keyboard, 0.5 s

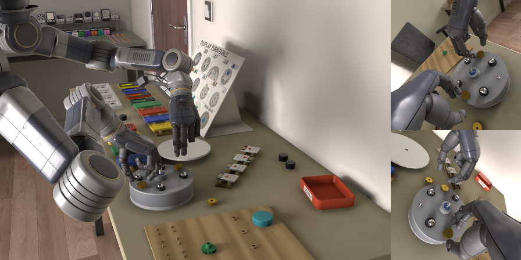R -146 512 1015, 0 100 0, 95 0 32, 28, tips 14 25 124, 24 69 125, 6 68 125, -10 40 65, -21 40 59. L -53 496 1141, 0 100 0, -13 0 99, 29, tips 15 -25 124, 24 -69 126, 6 -69 125, -10 -41 66, -21 -39 60. Base. Camera 596, -1 36 93, 100 2 0

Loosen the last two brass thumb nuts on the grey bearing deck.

R> little 0 -1 1 L> a4 f14 s22 e17
